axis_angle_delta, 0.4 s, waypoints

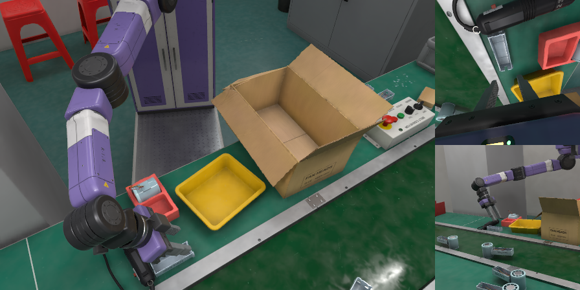R 954 14 94, -21 48 -85, -92 -40 0, 46. Camera 1284 59 802, -65 9 -75, 13 99 0

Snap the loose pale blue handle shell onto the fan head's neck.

position: -0.1 0.2 -7.1; rotation: -0.23 -0.91 0.34 0.1; gripper: 4.5
